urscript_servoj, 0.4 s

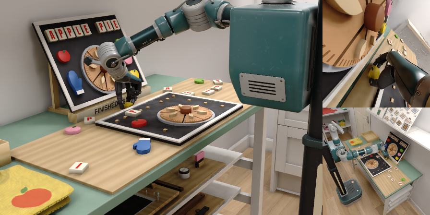R joints 96 15 -124 64 -101 89 -48, 654 -164 25, 0 -4 -100, 14 -99 4, 42, tips 15 16 124, 24 73 125, 6 73 125, -10 40 64, -21 39 58. Torso joints 629. Base. Camera -315 964 480, 56 -77 -30, -81 -58 -2
servoj([1.6679, 0.2606, -2.1562, 1.1121, -1.7586, 1.5568, -0.8424])
rq_move(144)
set_thumb([0.015, 0.016, 0.124])
set_index([0.024, 0.073, 0.125])
set_middle([0.006, 0.073, 0.125])
set_ring([-0.010, 0.040, 0.064])
set_little([-0.021, 0.039, 0.058])
set_torso([0.629])
set_base([0.000, 0.000, 0.0000])

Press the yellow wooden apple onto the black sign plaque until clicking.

servoj([1.7628, 0.3342, -2.1416, 1.2596, -1.7407, 1.6145, -0.8151])
rq_move(186)
set_thumb([0.016, 0.038, 0.120])
set_index([0.023, 0.061, 0.123])
set_middle([0.006, 0.062, 0.122])
set_ring([-0.010, 0.040, 0.060])
set_little([-0.020, 0.040, 0.055])
